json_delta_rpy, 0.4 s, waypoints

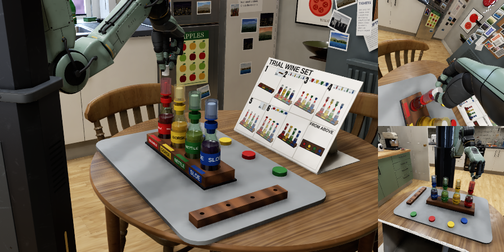R 512 -152 290, 0 0 -100, 99 -17 0, 13, tips 20 39 148, 31 72 150, 8 71 150, -13 51 67. Base. Camera -754 -533 576, 91 22 -35, 23 -97 0

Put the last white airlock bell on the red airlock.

{"arm": {"position": {"x": -1.6, "y": -0.6, "z": -15.4}, "grip": 0.00, "thumb": {"thumb_x": 0.2, "thumb_y": 9.6, "thumb_z": -2.0}, "index": {"index_x": -0.7, "index_y": -3.9, "index_z": -1.1}, "middle": {"middle_x": -0.2, "middle_y": -5.7, "middle_z": -2.2}, "ring": {"ring_x": 0.0, "ring_y": -0.8, "ring_z": 0.6}}, "base": {"forward": 0.2, "left": 0.0, "turn_left": 0.0}}
